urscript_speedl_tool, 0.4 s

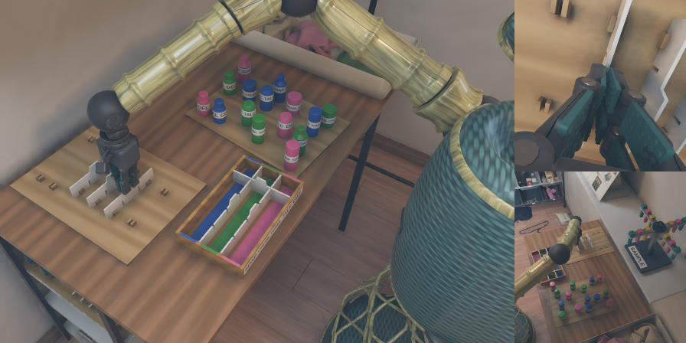R -295 858 735, 0 100 0, -84 0 55, 3. Camera 1726, 2 74 67, 100 -3 0

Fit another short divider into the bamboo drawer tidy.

speedl(in_tool([0.000, 0.001, -0.018, 0.00, 0.00, 0.00]), a=5)
rq_move(255)
